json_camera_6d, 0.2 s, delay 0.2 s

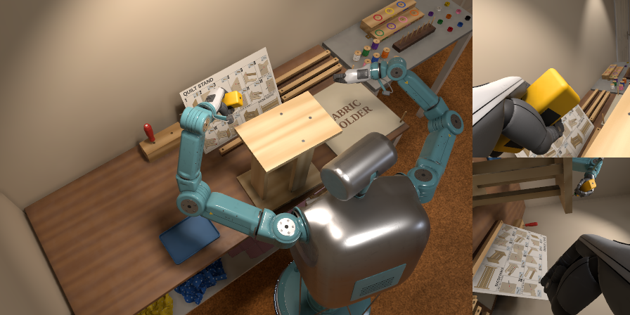R 385 -299 1647, -51 -8 86, -86 16 -49, 0, tips 21 44 80, 17 48 124, 6 44 75. L -17 -161 1387, 47 22 85, 8 95 -29, 0, tips 19 -39 119, 20 -52 122, 5 -40 119. Base. Camera 2397, -2 -51 -86
{"right": {"position": [0.385, -0.299, 1.647], "rotation": [0.100, 0.984, 0.147, -0.855, 0.160, -0.493], "gripper": 0.000, "thumb": [0.021, 0.044, 0.080], "index": [0.017, 0.048, 0.124], "middle": [0.006, 0.044, 0.075]}, "left": {"position": [-0.017, -0.161, 1.387], "rotation": [0.878, -0.202, -0.434, 0.076, 0.954, -0.289], "gripper": 0.000, "thumb": [0.019, -0.039, 0.119], "index": [0.020, -0.052, 0.122], "middle": [0.005, -0.040, 0.119]}, "base": [0.000, 0.000, 0.000]}

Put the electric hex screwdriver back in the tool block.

{"right": {"position": [0.384, -0.299, 1.647], "rotation": [0.100, 0.984, 0.147, -0.855, 0.161, -0.493], "gripper": 0.000, "thumb": [0.021, 0.044, 0.081], "index": [0.018, 0.047, 0.124], "middle": [0.006, 0.044, 0.075]}, "left": {"position": [-0.076, -0.178, 1.452], "rotation": [0.769, -0.408, -0.493, 0.401, 0.907, -0.125], "gripper": 0.000, "thumb": [0.022, -0.062, 0.108], "index": [0.019, -0.030, 0.112], "middle": [0.005, -0.037, 0.118]}, "base": [0.000, 0.000, 0.000]}
